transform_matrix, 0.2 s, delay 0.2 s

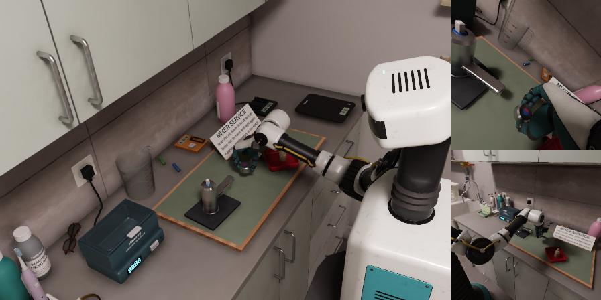R 525 -511 79, 1 0 -100, 100 -8 1, 30, tips 15 24 124, 23 70 125, 6 68 125, -10 40 58, -21 40 53. Base. Camera -9 564 1022, 40 -71 -59, -89 -45 -7
matrix: 0.081 0.997 0.010 0.525 0.997 -0.081 -0.002 -0.511 -0.001 0.010 -1.000 0.079; gripper: 0.030; thumb: 0.015 0.024 0.124; index: 0.023 0.070 0.125; middle: 0.006 0.068 0.125; ring: -0.010 0.040 0.058; little: -0.021 0.040 0.053
base: 0.000 0.000 0.000

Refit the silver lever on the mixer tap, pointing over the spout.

matrix: 0.073 0.997 0.011 0.532 0.997 -0.073 -0.001 -0.477 0.000 0.011 -1.000 0.169; gripper: 0.015; thumb: 0.020 0.068 0.104; index: 0.020 0.046 0.117; middle: 0.006 0.046 0.115; ring: -0.011 0.042 0.056; little: -0.021 0.042 0.051
